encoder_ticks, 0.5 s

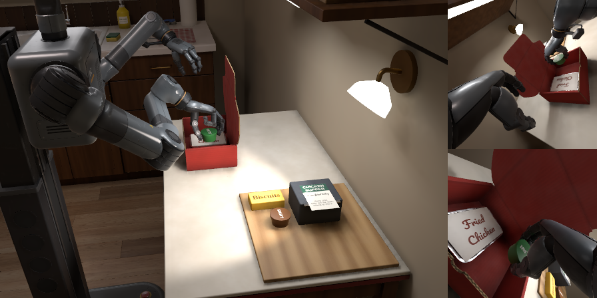R joints 50 -4 -80 87 0 -103 74, 444 184 106, 17 -27 -95, 97 19 12, 48, tips 17 14 124, 26 77 124, 6 78 124, -14 42 57. L joints -12 42 47 113 96 -92 -55, 411 493 235, 31 -14 -94, -62 72 -31, 62, tips 17 -8 124, 27 -86 125, 6 -86 125, -13 -40 67. Torso joints 709. Base. Camera 311 -1103 770, 12 86 -49, 99 -16 -3
2612,2004,1143,3038,2049,882,2895,48,17,14,124,26,77,124,6,78,124,-14,42,57,1909,2530,2588,3329,3135,1000,1428,62,17,-8,124,27,-86,125,6,-86,125,-13,-40,67,709,0,0,2048

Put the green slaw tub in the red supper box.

2690,2014,1009,2948,2161,994,3043,33,19,25,123,26,72,124,6,72,123,-13,43,57,1909,2530,2588,3329,3136,1000,1427,62,17,-8,124,27,-87,125,6,-87,125,-13,-40,67,709,0,0,2048
